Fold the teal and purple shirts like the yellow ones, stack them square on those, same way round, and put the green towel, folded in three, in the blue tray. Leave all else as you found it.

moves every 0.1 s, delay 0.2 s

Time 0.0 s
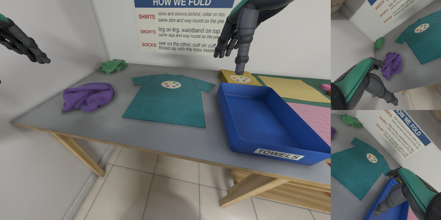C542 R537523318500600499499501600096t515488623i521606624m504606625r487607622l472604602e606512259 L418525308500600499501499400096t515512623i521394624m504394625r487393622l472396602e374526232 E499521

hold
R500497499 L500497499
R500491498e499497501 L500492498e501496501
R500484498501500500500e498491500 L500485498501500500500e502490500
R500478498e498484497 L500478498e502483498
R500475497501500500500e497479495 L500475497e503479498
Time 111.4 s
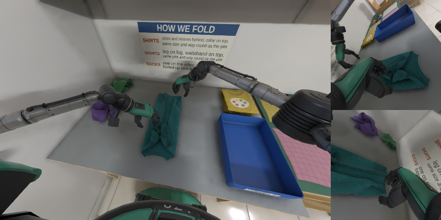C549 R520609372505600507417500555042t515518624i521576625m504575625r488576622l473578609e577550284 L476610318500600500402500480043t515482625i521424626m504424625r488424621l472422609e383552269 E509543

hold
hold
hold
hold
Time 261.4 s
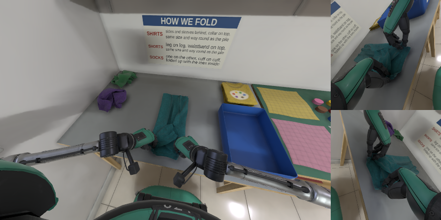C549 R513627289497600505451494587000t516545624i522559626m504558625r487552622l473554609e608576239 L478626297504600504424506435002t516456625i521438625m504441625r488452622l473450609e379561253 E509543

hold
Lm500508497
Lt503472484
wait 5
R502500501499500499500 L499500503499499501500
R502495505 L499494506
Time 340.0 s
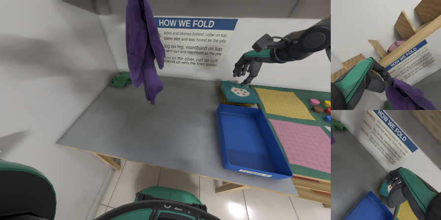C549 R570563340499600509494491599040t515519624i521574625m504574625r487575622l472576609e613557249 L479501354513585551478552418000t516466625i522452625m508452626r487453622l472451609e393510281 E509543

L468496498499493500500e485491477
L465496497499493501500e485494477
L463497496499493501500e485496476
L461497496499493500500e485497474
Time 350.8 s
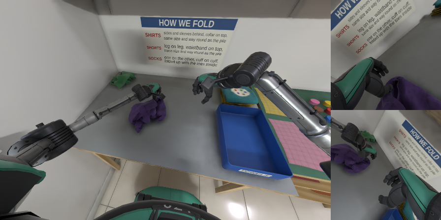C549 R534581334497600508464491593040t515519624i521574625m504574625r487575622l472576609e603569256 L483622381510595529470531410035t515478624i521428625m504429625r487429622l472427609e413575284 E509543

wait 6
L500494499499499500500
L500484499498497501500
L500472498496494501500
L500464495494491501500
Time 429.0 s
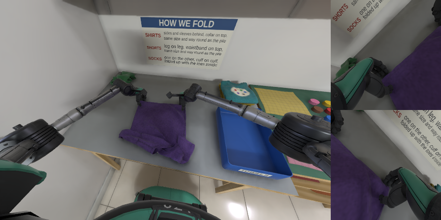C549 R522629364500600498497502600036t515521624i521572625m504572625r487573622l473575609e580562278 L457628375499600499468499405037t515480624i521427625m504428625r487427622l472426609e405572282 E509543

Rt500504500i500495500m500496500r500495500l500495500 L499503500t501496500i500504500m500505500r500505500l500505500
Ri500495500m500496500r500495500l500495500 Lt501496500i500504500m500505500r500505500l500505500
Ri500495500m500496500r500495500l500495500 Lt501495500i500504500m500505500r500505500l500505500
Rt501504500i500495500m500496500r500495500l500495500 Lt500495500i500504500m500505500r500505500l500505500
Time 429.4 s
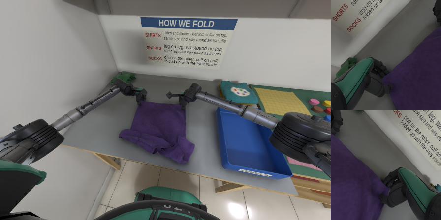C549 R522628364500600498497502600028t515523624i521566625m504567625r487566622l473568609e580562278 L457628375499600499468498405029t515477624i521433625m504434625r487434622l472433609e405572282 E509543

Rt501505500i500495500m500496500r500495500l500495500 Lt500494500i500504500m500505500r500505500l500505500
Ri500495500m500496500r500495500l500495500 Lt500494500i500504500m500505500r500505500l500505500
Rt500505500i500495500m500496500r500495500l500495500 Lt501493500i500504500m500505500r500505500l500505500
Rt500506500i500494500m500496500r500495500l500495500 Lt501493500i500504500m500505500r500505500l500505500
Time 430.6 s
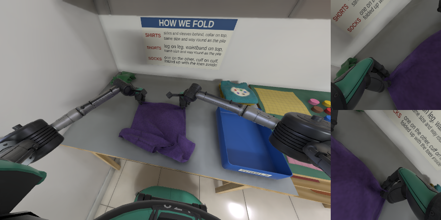C549 R522628364500600498497502600003t515533625i521550625m504552626r487547622l472550609e580562278 L457628375500600499468499405002t514466625i521446626m504451626r487452622l472450609e405572282 E509543

Rt502522493i499492497m501496497 Lt503473490i498512495m501508496
Rt504533486i498485493m501494495 Lt505463483i498517491m501511494
Rt504535484i498482492m501492495
hold
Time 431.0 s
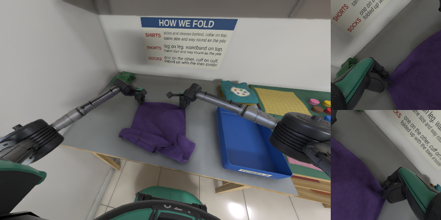C549 R522628364500600498497502600001t515535625i521551626m504551626r487547622l472549609e580562278 L457628375500600499468499405000t514465625i520449626m504451626r487453622l472451609e405572282 E509543

Rm501491495
Ri498481491m501490495
Rt505534484
hold
hold
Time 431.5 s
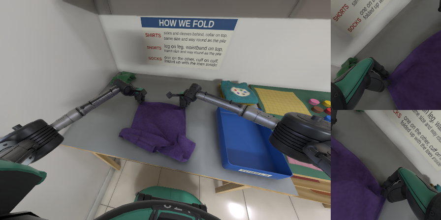C549 R522628364500600499497501600000t515536625i522550626m505551626r487547622l472549609e580562278 L457628375499600499468499405000t515463625i521449625m506451626r487453622l472451609e405572282 E509543

R501492499501500500500 L500493498500500499500
R501480498502500500500 L500481496502500499500
R501463496504500500500 L499463494504500498500
R501451493505500500500t504534484e518483498 L499451491505500498500e480483494
R501445491506500500500e519480498 L499445488505500498500
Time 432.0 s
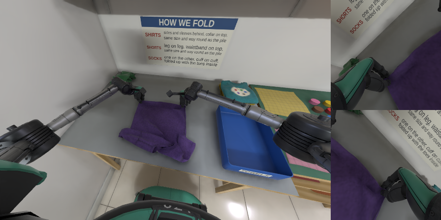C549 R523621363500600501497499600000t515536625i522550626m505551626r487547622l472549609e583560277 L457621373501600502468502405000t515463625i521449625m506450627r487453622l472451609e401570279 E509543

R502445490505500500500e517479498 L500445487504500499500
R502447488503500500500e516481497 L500447487503501499500
R502447487503499500500e514480497 L501446487503501499500
R501448485503499500500e513481497 L501447485503501498500
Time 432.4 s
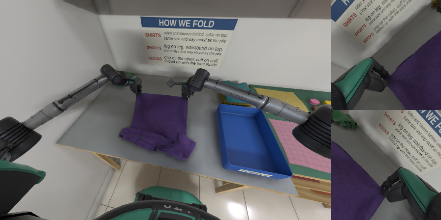C549 R523600360500600509498491600000t515536625i522550626m505551626r487547622l472549609e591552276 L457600369503600508468509406000t515463625i521449625m506450627r487453622l472451609e394563278 E509543

R501446484503499500500e512480497 L501446484503501499500
R501447482503499500500e511481497 L501447484503501499500
R502446483503499500500e509480497 L501446485503500499500
R501447484503499500500e507479498 L501447486503500499500
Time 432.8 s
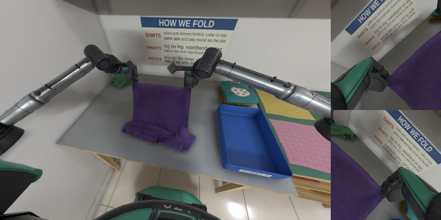C549 R524579354499599514496486599000t515536625i522551626m505551626r487547622l472549609e596544274 L458578363504599513467514407000t515463625i521449625m506450627r487453622l472451609e389556276 E509543

R502446486503500500500 L501446486502501499500
R502447487502500500500 L501447487501501499500
R502446488501499500500 L501446489501501499500
R502446489 L502446490
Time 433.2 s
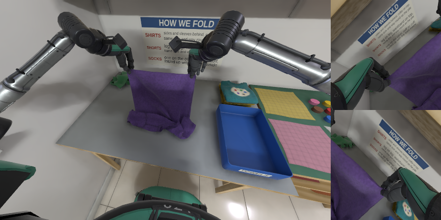C549 R525557348499598518496482598000t515536625i522551626m505551626r487547622l472549609e598536274 L458557358506598517467518407000t515463625i521449625m506450627r487453622l472451609e388550278 E509543

R502446489501499500500e498474501 L502446490501501499500
R503446490 L502446489
R503446490 L502446489501500500500
R502445490501499500500t504534484 L503446490501500500500
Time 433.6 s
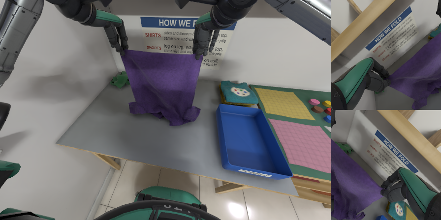C549 R525536344499598520495480598000t515536625i522551626m505551626r487547622l472549609e598527274 L459535354507598518466519408000t515463625i521449625m506450627r487453622l472451609e392544284 E509543

R502447490 L502448491501501500500
R502456491 L502457492
R502468493 L501468493
R501483497 L501483496
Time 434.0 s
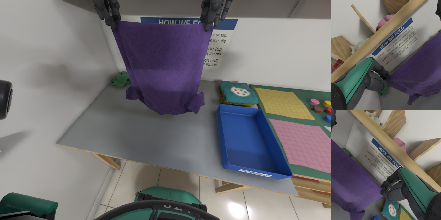C549 R526515340499598520494479598000t515536625i522551626m505552626r487547622l472549609e594518275 L460515350508598519466521408000t515463625i521449625m506450627r487453622l472451609e398535291 E509543

hold
hold
R500500500501500500500
hold
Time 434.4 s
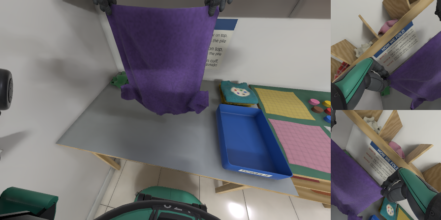C549 R527511340499598520494480598000t515536625i522551626m505552626r487547622l472549609e593515275 L460511349507598519465520408000t515463625i521449625m506450627r487453622l472451609e400533292 E509543

hold
hold
hold
hold
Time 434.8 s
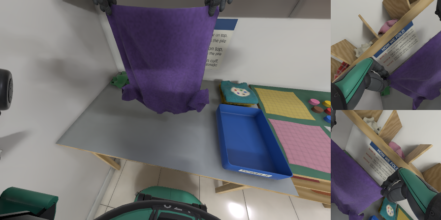C549 R527511340499598521494479598000t515536625i522551626m505552626r487547622l472549609e594516275 L460511349507598519465521408000t515463625i521449625m506450627r487453622l472451609e400533292 E509543

hold
hold
hold
hold
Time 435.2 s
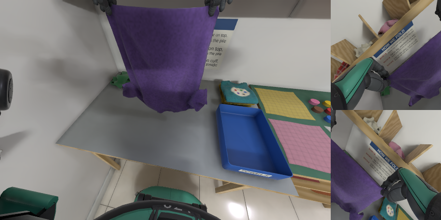C549 R527511340499598521494479598000t515536625i522551626m505552626r487547622l472549609e594516275 L460511349507598519466520408000t515463625i521449625m506450627r487453622l472451609e400533292 E509543

hold
hold
hold
hold
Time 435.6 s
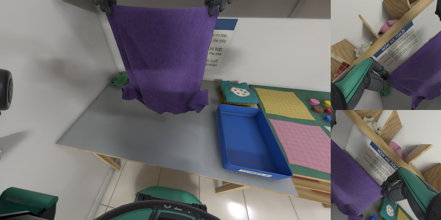C549 R527511340499598521494479598000t515536625i522551626m505552626r487547622l472549609e594516275 L460511349507598519466520408000t515463625i521449625m506450627r487453622l472451609e400533292 E509543

hold
hold
hold
hold
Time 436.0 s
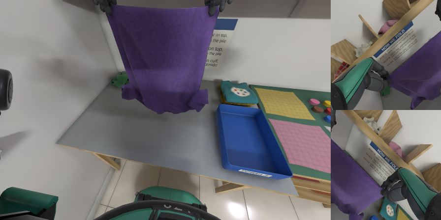C549 R527511340499598521494479598000t515536625i522551626m505552626r487547622l472549609e594516275 L460511349507598519466521408000t515463625i521449625m506450627r487453622l472451609e400533292 E509543

hold
hold
hold
hold
hold
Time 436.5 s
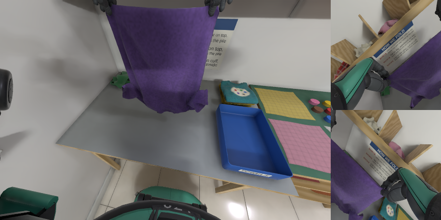C549 R527511340499598521494479598000t515536625i522551626m505552626r487547622l472549609e594516275 L460511349507598519466521408000t515463625i521449625m506450627r487453622l472451609e400533292 E509543

hold
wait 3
B497500500
B487500501
B471501501
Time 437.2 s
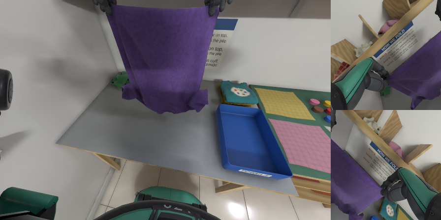C549 R527511340499598521494479598000t515536625i522551626m505552626r487547622l472549609e594516274 L460511349507598519466520408000t515463625i521449625m506450627r487453622l472451609e400533292 E509543

B455501501
B447501501
B446501502
L500498498501500500500 B454501502
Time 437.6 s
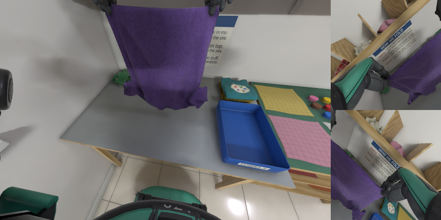C550 R527511340499598520494479598000t515536625i522551626m505552626r487547622l472549609e593515271 L460511349507598518465520408000t515463625i521449625m506450627r487453622l472451609e399532288 E509543

B468501501
hold
hold
L501503507
